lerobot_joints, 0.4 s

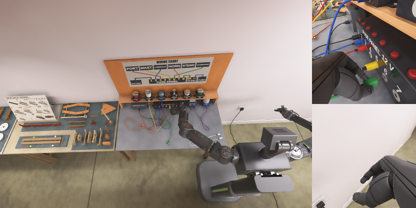R joints 90 78 -120 97 35 -39 138, 539 -474 97, 49 32 -81, 37 -92 -14, 12, tips 13 22 105, 13 57 106, 5 36 62, -9 33 56, -18 33 50. L joints 78 51 -116 65 42 -48 153, 623 494 35, 54 -7 -84, 0 -100 9, 3, tips 13 -29 104, 13 -51 105, 6 -38 52, -9 -37 47, -18 -35 43. Torso joints 750. Base. Camera -166 593 1538, 50 5 -87, -2 -100 -6
{"right_j1.pos": 89.7, "right_j2.pos": 77.8, "right_j3.pos": -119.9, "right_j4.pos": 97.2, "right_j5.pos": 34.6, "right_j6.pos": -39.2, "right_j7.pos": 137.5, "right_grip.pos": 14, "right_thumb_x.pos": 12.8, "right_thumb_y.pos": 22.2, "right_thumb_z.pos": 104.8, "right_index_x.pos": 12.8, "right_index_y.pos": 56.6, "right_index_z.pos": 105.7, "right_middle_x.pos": 5.1, "right_middle_y.pos": 36.2, "right_middle_z.pos": 62.1, "right_ring_x.pos": -8.6, "right_ring_y.pos": 33.4, "right_ring_z.pos": 55.7, "right_little_x.pos": -18.2, "right_little_y.pos": 32.5, "right_little_z.pos": 49.9, "left_j1.pos": 77.7, "left_j2.pos": 51.2, "left_j3.pos": -116.3, "left_j4.pos": 64.7, "left_j5.pos": 42.1, "left_j6.pos": -47.9, "left_j7.pos": 152.5, "left_grip.pos": 4, "left_thumb_x.pos": 13.0, "left_thumb_y.pos": -28.6, "left_thumb_z.pos": 104.3, "left_index_x.pos": 13.0, "left_index_y.pos": -50.8, "left_index_z.pos": 105.1, "left_middle_x.pos": 5.6, "left_middle_y.pos": -37.9, "left_middle_z.pos": 52.5, "left_ring_x.pos": -8.5, "left_ring_y.pos": -36.5, "left_ring_z.pos": 46.9, "left_little_x.pos": -18.2, "left_little_y.pos": -35.0, "left_little_z.pos": 42.7, "t1.pos": 749.6, "forward.pos": 0.0, "left.pos": 0.0, "turn_left.pos": 0.0}

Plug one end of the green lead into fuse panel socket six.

{"right_j1.pos": 89.7, "right_j2.pos": 77.9, "right_j3.pos": -119.9, "right_j4.pos": 97.2, "right_j5.pos": 34.6, "right_j6.pos": -39.2, "right_j7.pos": 137.5, "right_grip.pos": 15, "right_thumb_x.pos": 13.0, "right_thumb_y.pos": 22.2, "right_thumb_z.pos": 104.9, "right_index_x.pos": 12.7, "right_index_y.pos": 56.3, "right_index_z.pos": 105.7, "right_middle_x.pos": 5.1, "right_middle_y.pos": 36.3, "right_middle_z.pos": 61.8, "right_ring_x.pos": -8.7, "right_ring_y.pos": 33.4, "right_ring_z.pos": 55.7, "right_little_x.pos": -18.0, "right_little_y.pos": 32.4, "right_little_z.pos": 49.8, "left_j1.pos": 76.8, "left_j2.pos": 48.4, "left_j3.pos": -115.5, "left_j4.pos": 59.8, "left_j5.pos": 44.3, "left_j6.pos": -46.6, "left_j7.pos": 150.2, "left_grip.pos": 0, "left_thumb_x.pos": 13.9, "left_thumb_y.pos": -34.6, "left_thumb_z.pos": 102.7, "left_index_x.pos": 14.1, "left_index_y.pos": -45.8, "left_index_z.pos": 103.0, "left_middle_x.pos": 5.7, "left_middle_y.pos": -37.9, "left_middle_z.pos": 54.6, "left_ring_x.pos": -8.5, "left_ring_y.pos": -35.5, "left_ring_z.pos": 47.9, "left_little_x.pos": -17.9, "left_little_y.pos": -35.2, "left_little_z.pos": 43.4, "t1.pos": 749.6, "forward.pos": 0.0, "left.pos": 0.1, "turn_left.pos": 0.0}
